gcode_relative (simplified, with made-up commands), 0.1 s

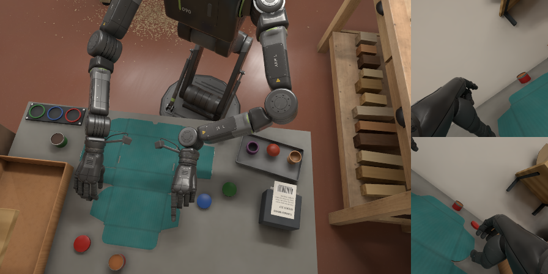R 749 -32 49, 47 16 -87, 82 28 50, 34, tips 15 23 124, 21 71 125, 4 72 125, -12 72 122, -27 74 109. L 678 236 87, 67 23 -71, -67 -23 -71, 72, tips 15 12 123, 15 -106 124, 6 -44 74, -10 -40 67, -21 -39 60. Base. Camera 776 341 1009, -36 -13 -92, -44 89 4

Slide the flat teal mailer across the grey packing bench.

T2 G91 G1 X0.4 Y0.1 Z-1.5 A0.0 B0.0 C0.0 S71.8
